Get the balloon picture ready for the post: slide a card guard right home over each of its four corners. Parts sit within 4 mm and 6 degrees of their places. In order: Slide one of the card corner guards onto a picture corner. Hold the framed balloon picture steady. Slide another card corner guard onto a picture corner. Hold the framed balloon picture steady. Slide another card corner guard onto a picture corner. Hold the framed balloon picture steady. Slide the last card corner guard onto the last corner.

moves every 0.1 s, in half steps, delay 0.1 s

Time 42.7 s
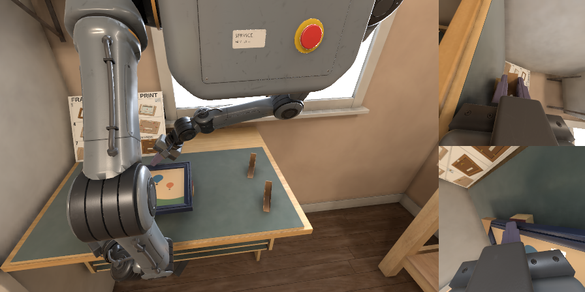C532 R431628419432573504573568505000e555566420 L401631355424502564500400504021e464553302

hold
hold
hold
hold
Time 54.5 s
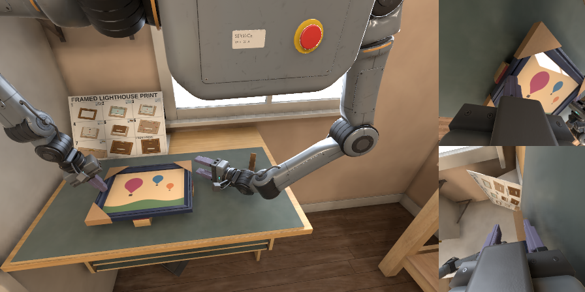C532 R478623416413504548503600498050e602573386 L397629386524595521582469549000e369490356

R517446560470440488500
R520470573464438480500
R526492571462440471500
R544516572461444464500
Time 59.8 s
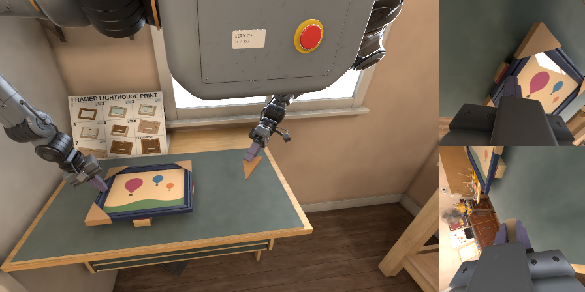C532 R524619406446560441509574567021e623532441 L397629386524595520582469549000e369490356

R482490458540466557500
R481490456542466559500e505508491
R481492454542468559500e499510493
R481494456543468558500
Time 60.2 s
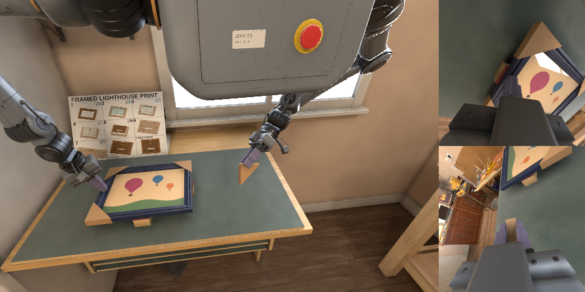C532 R519617396435551443462543582021e624534438 L397629386524595521582469549000e369490356

R481494454543468558500
R478496453543470558500
R477498455543472558500
R477500452543472558500
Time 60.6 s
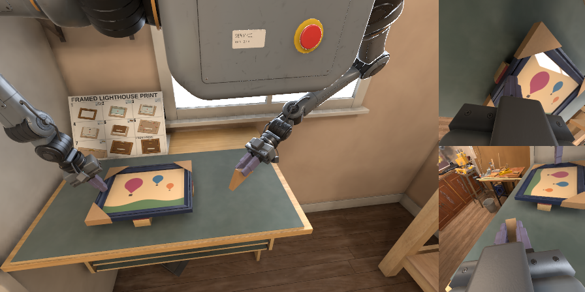C532 R514616386429539442435493575021e621539437 L397629386524595520582469549000e369490356

R476500453544472559500
R474502451546474558500e461528505
R473504453544476559500
R473508453544476559500
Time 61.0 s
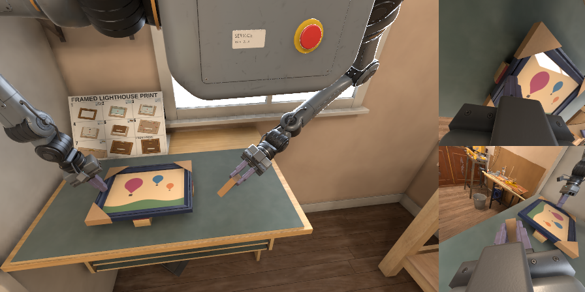C532 R508616375426527438437441550021e613546437 L397629386524595520582469549000e369490357

R470514452546476561500
R467520455546476561500e443542486
R462530459544478559500
R459540464541482555500
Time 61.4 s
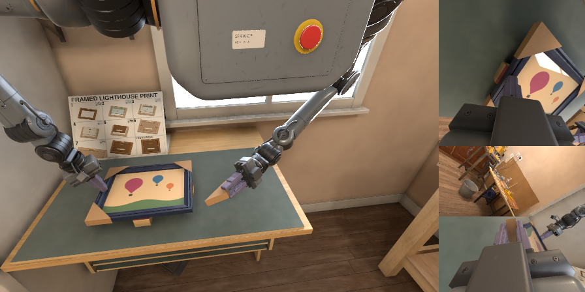C532 R501619365429515432468406514021e600554435 L397629386524595520582469549000e369490356

R460548478531488542500
R465552492520492525500
R474538503
R481520508
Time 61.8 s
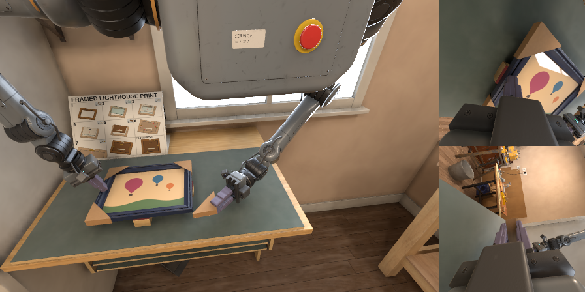C532 R492630361432509428494400493021e586561431 L397629386524595520582469549000e369490356

R489508506
hold
hold
R501500502
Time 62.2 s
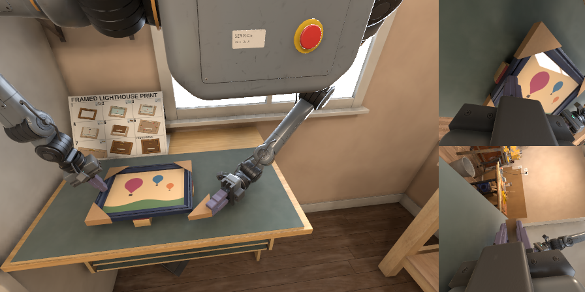C532 R490631362431510428494401492021e585562431 L397629386524595520582469549000e369490356

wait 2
R498500501
R494502505
R489502506
R488502504497500500500
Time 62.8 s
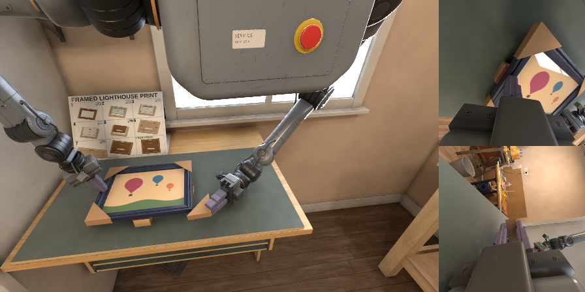C532 R488632363431510428494400492021e583562431 L397629386524595520582469549000e369490356

R491500505496500501500
R494496502495500504500
R494494502495502504500
R491492502494502505500
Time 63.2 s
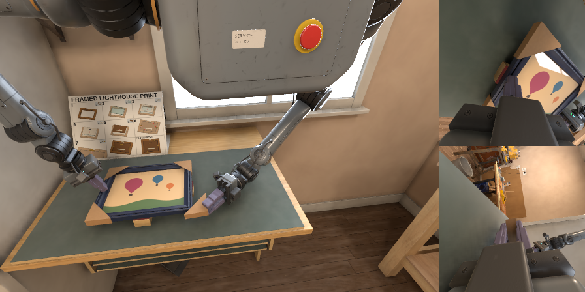C532 R487632363431507428494400495021e582563430 L397629386524595520582469549000e369490357

R487490506492500506500
R481490508495502507500
R476494509497502505500
R472498510
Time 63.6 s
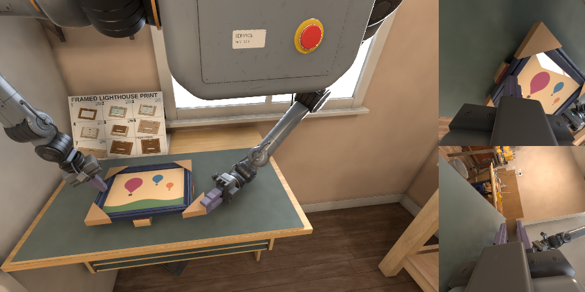C532 R484630364431502428497400500022e579564428 L397629386524595520582469549000e369490357

R470498511
R470498511
R473498508
R475498507
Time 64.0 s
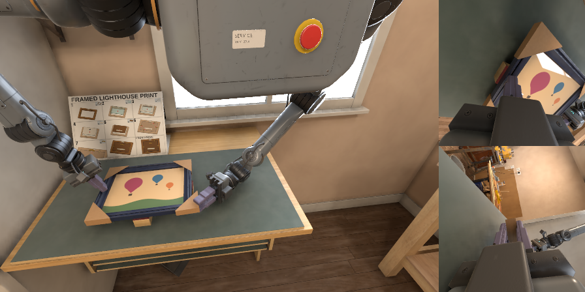C532 R478630366431502427498400500022e575564427 L397629386524595520582469549000e369490357

R479498506 L503512500
R482498506
R488498504
hold
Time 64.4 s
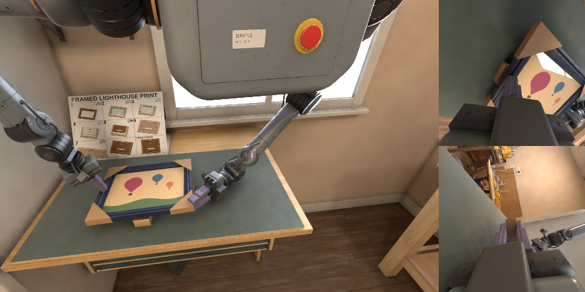C532 R475631367431502427498400500021e572565427 L397629386524595521582469549000e369490357

hold
hold
R501500502500500500500
hold
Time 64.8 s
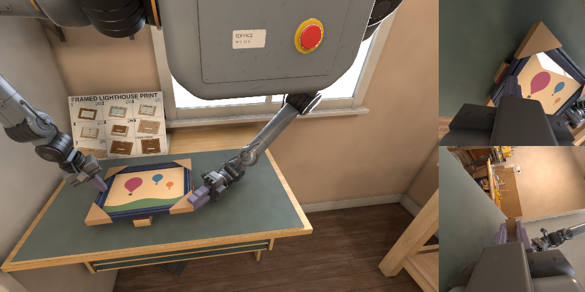C532 R475631367431502427498400500021e572565427 L397629386524595521582469549000e369490356

hold
hold
R503500500
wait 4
R503500500500500500529
hold
hold
hold
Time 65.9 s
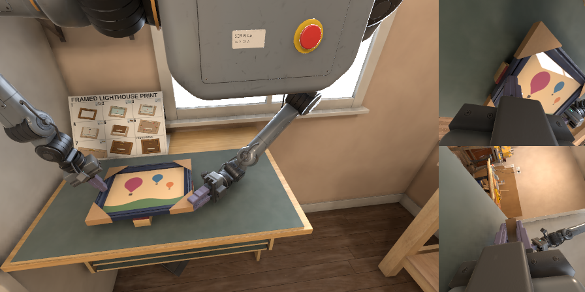C532 R475631367431502427498400500024e572565427 L397629386524595521582469549000e369490356

hold
hold
R508502507 L502508499
R517502515 L502500499
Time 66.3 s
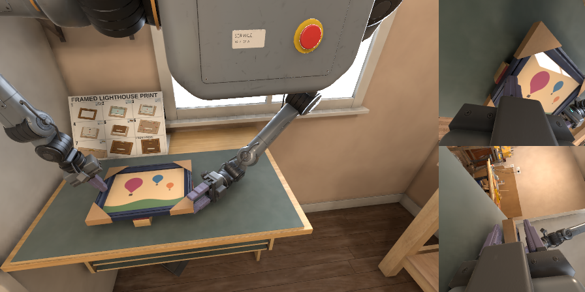C532 R475631367431501427498400500050e573565427 L397629386524595521582469549000e369490356

R523500523 L502492499
R528498529500498500500 L502486499
R529476533 L498466497
R529440533 L491436492500502500500
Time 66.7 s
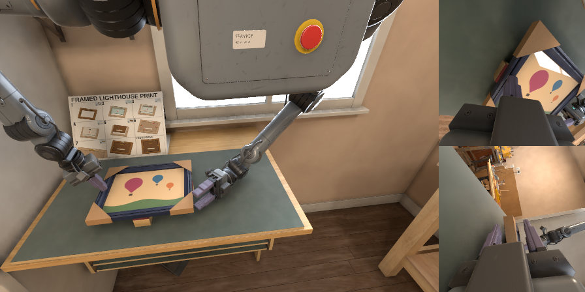C532 R480630372432502427498400500050e578562432 L397627385524595520582469549000e370485360

R523416525 L490416490499504498500
R515408516 L493412495
R509424508 L498430497
R504452505 L502456499e517454525
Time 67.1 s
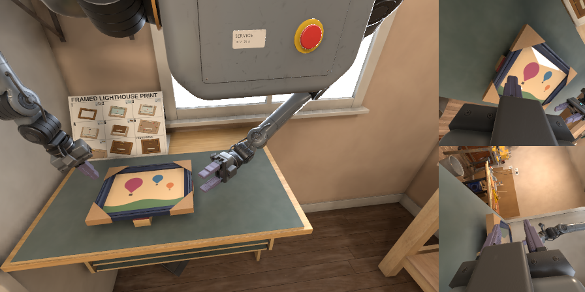C532 R484612377432502427498400499050e589553441 L395609384525595519582469548000e374466371

R501476502 L502478499
L499492498
hold
hold
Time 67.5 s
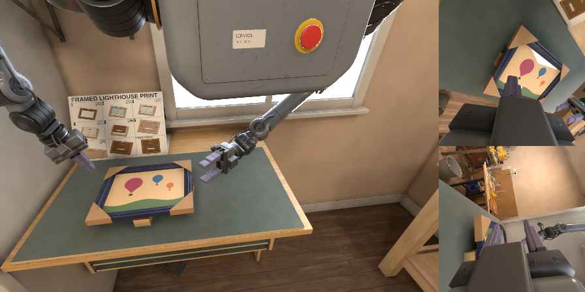C532 R485607378432502427498400500050e590551442 L395605383525595519582469548000e375463373

hold
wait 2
R499502498
hold
hold
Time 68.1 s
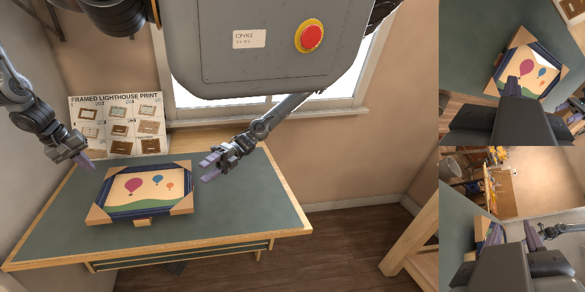C532 R485608378432502427498400500050e590551442 L395605384525595519582469548000e375463373

hold
L500500500500500500540
L500500500500500500540
L500500500500500500540
L500500500500500500540
L500500500500500500533
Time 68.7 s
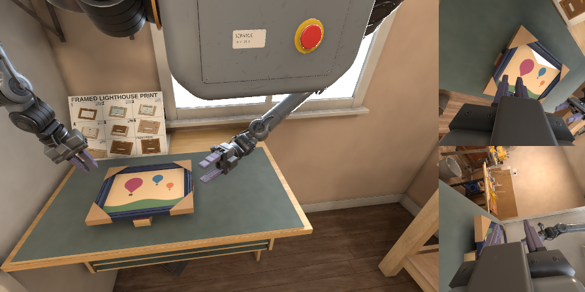C532 R485608378432502427498400500050e590551442 L395605384525595519582469548032e375463373

hold
hold
hold
hold
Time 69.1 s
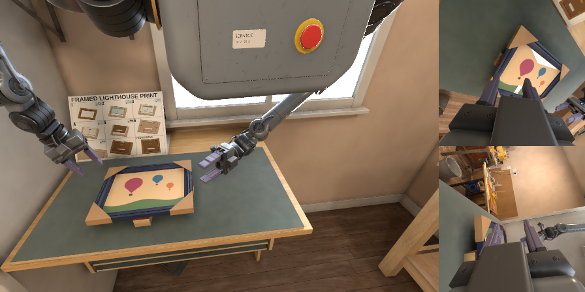C532 R485608378432502427498400500050e590551442 L395605384525595519582469548051e375463373

hold
hold
hold
hold
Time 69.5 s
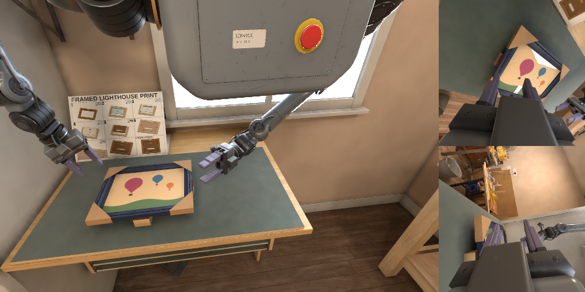C532 R485608378432502427498400500050e590551442 L395605384525595519582469548051e375463373

hold
hold
hold
hold
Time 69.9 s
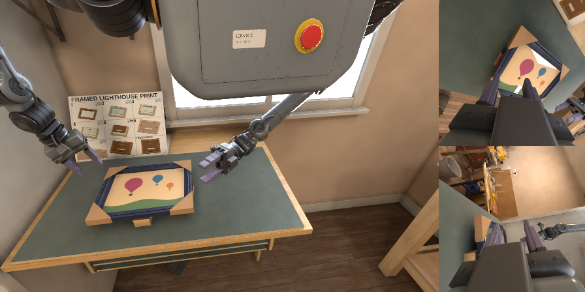C532 R485608378432502427498400500050e590551442 L395605384525595519582469548051e375463373

done
